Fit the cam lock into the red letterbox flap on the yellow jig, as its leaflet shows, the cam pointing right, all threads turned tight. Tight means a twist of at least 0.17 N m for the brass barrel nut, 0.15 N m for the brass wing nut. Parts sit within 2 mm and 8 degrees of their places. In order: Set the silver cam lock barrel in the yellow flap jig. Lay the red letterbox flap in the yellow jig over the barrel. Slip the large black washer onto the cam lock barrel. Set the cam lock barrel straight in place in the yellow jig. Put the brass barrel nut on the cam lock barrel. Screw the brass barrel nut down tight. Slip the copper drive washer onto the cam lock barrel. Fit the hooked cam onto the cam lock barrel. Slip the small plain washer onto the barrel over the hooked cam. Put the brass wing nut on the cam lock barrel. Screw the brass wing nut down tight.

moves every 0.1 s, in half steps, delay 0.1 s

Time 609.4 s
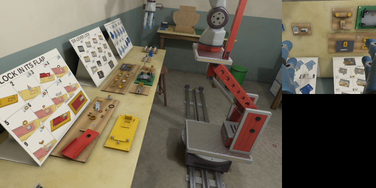C530 R518556595500600500482500402126t518426647i518574647m482574647r482426647e587431577

hold
B500503500
B500510500
B500520500
B500531500
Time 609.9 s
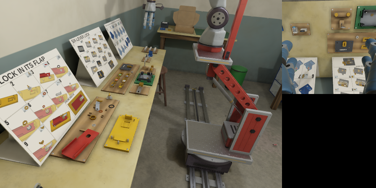C530 R518556591500600500482500402126t518426647i518574647m482574647r482426647e587431573

B500541500
B500550499
B501557499
B501563499
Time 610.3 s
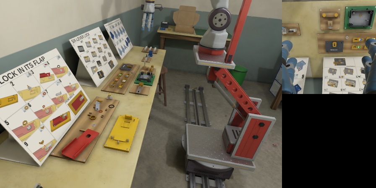C530 R514556573500600500482500402126t518426647i518574647m482574647r482426647e583431555

B500568500
B500572500
B500574500
B500574499
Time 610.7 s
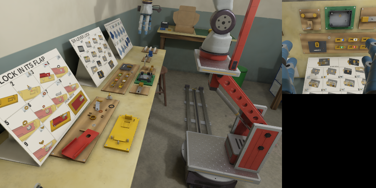C530 R509556545500600500482500402126t518426647i518574647m482574647r482426647e578431526

B500572499
B501569499
B500564500
B500558500
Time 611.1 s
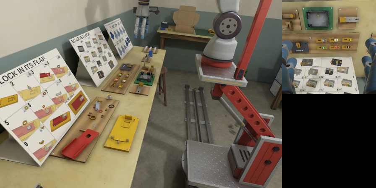C530 R503556517500600500482500402126t518426647i518574647m482574647r482426647e572431499

B500551500
B500543500
B500534500
B500523500
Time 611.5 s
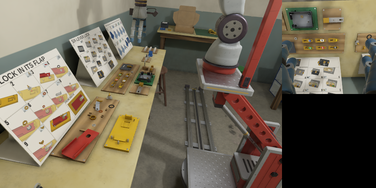C530 R500556499500600500482500402126t518426647i518574647m482574647r482426647e569431481

B500513499
hold
hold
hold
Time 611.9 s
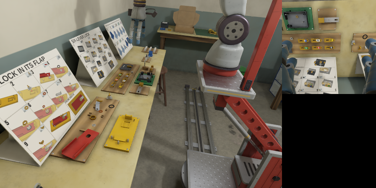C530 R499556496500600500482500402126t518426647i518574647m482574647r482426647e568431478

hold
hold
R497498497t500502500i500499500m500499500r500501500
R494498493501498498500t500505500i500495500m500495500r500505500
R490496489499498497500t500508500i500492500m500492500r500508500
